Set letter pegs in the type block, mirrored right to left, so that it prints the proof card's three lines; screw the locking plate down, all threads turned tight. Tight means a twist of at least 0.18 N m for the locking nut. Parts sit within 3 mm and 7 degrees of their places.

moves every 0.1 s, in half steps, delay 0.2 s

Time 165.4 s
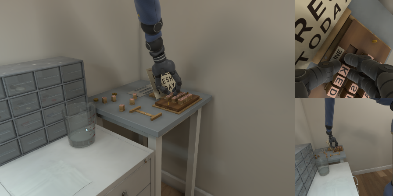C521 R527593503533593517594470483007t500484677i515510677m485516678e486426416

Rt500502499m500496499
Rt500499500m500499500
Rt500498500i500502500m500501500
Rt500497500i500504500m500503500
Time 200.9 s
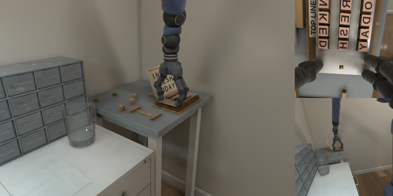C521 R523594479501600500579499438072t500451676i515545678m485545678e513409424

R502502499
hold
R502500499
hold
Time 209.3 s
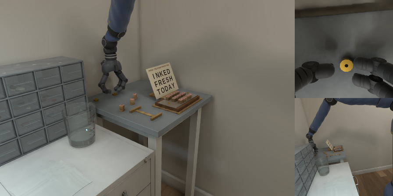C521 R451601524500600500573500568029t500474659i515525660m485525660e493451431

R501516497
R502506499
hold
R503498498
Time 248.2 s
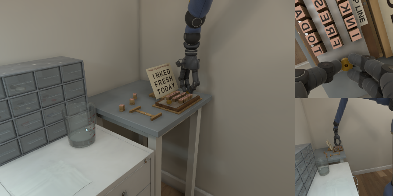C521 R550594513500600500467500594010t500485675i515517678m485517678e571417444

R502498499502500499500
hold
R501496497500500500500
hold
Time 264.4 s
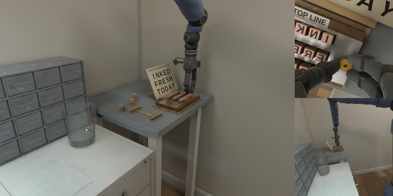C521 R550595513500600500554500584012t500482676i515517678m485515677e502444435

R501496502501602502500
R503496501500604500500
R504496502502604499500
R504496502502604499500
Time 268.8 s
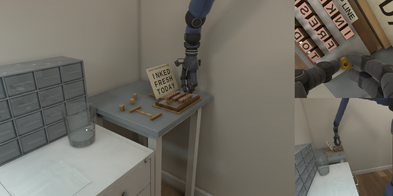C521 R550594513499600500477500597013t500482676i515517677m485517677e574418445

R502484499500446500500
R499484498500412500500
R502488499499392498500t500499500m500501500
R500494500499386498500t500498501i500500501m500502501
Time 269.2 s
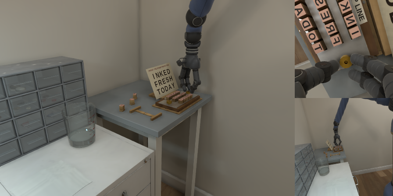C521 R551593513499600500450500586017t500480676i515521677m485519677e572416444

R501496502498386501500t500497501i500501501e423514500
R500498500498386501500
R501498502500386500500m500501500
R498498501500386500500
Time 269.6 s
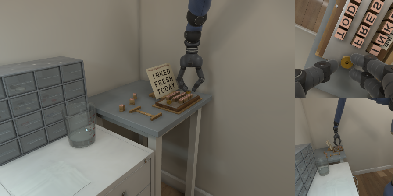C521 R551592514500600499400500509021t500478676i515521678m485521678e553415442

R498500501500400500500
R499508498500424500500
R499510498500454500500
R502508499498478501500
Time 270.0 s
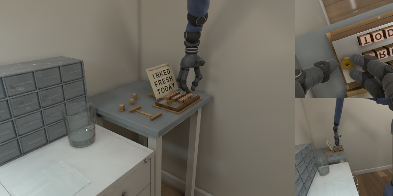C521 R551593514501600500416500446022t500477677i515521678m485521678e543417441

R502504499
hold
hold
R501496497502500499500m500499500
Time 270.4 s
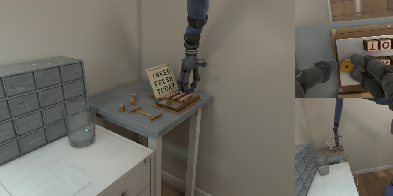C521 R551595514500600499426500433022t500477677i515521678m485522678e540420441

R498494497
R496492498503500501500
R496496498
R499500498
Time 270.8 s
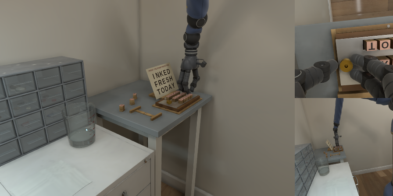C521 R550594514500600500426500433022t500477677i515521678m485522678e539419441

hold
hold
hold
hold
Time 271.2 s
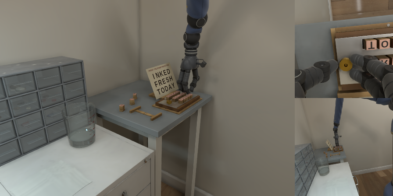C521 R550595514500600500426500433022t500477677i515521678m485522678e540419441

Ri500502500
Rt500502500i500499500m500498500
Rt500505500i500496500m500495500
R501498497500502500500m500495500
R501498497500508500500t500505500i500501500m500495500e496518508
R501498497500516500500t500504498i500498499m500498499
R501500497500534500500t500508496i500494497m500494497
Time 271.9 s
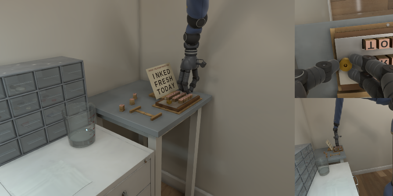C521 R550595514500600500425500434016t500481677i515519678m485518678e540419441

R499500496500556500500t500513494i500490496m500490495
R499498496500568500500t500512495i500491497m500491496
R499498496500570500500
R499500496500572500500t500508497i500494499m500494499
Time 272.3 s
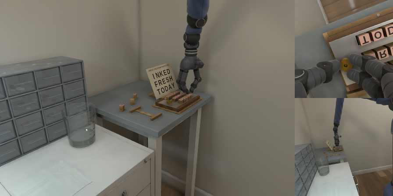C521 R550595514500600500408500460010t500484675i515516676m485515677e543418442

R499502496502572499500t500503499i500498500m500497500
R499504496502570499500t500498502i500502501m500500501e534512511
R498504497501570502500
R498504497501572502500
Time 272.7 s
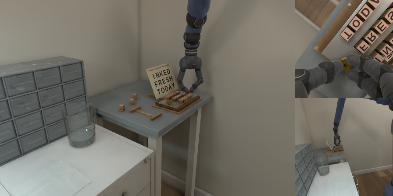C521 R550594513500600500401500512006t500487674i515514676m485515677e553417443

R499504496500572500500e535518513
R497504495500572500500
R498504497500570500500
R498504497502570499500
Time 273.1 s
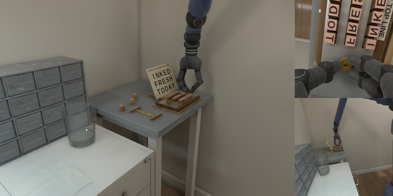C521 R550594513500600500420500560009t500484676i515515677m485517678e562416443

R499504498502572499500
R499502498500572500500t500504498i500499500m500496499e534524511
R499500498500570500500i500497499
R499500498502548499500t500505498i500496499
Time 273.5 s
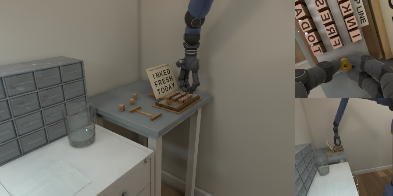C521 R550595513500600500461500592012t500483676i515516677m485517678e572418445

Rt500506498i500496499m500495498
hold
Rt500508497i500495499m500494498
R499496498
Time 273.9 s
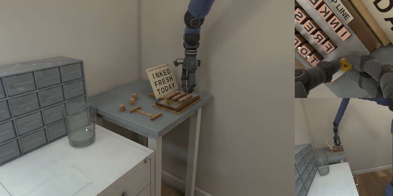C521 R550595513500600500488500599012t500482676i515516677m485517678e578419445

Rt500509497i500494499m500492498
hold
hold
R499496498t500510496i500494497m500492497
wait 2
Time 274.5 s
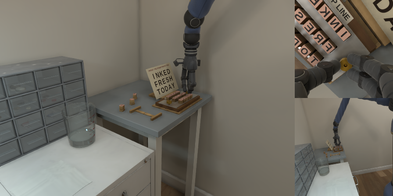C521 R550594513500600500488500599011t500483676i515515678m485517678e578419445

Rt500504499i500498500m500496499
Rt500499501i500499500m500499500
Rt500499501m500499500
Rt500501500m500498499
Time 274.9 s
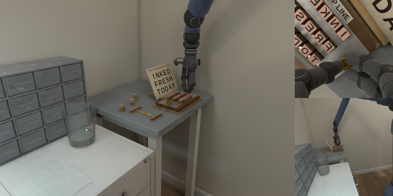C521 R550593513500600500488500599004t500487674i515513677m485514677e578418445

Rt500499500i500501500m500499499
Rt500495501i500504501m500503500
Rt500491502i500507501m500507501
Rt500490503i500507502m500507502
Rt500492502i500506501m500507501
Rt500496501m500503501
R499490496t500499500i500501500m500501500
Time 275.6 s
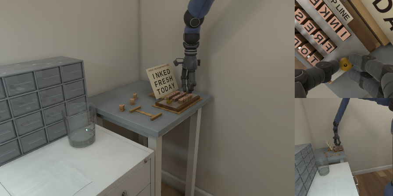C521 R550594513500600500488500599017t500480676i515519678m485519678e577419445

R499484496e511510505
R494476492500492500500e520506501
R486468483500480500500e509494496
R483470478500458500500e478484493
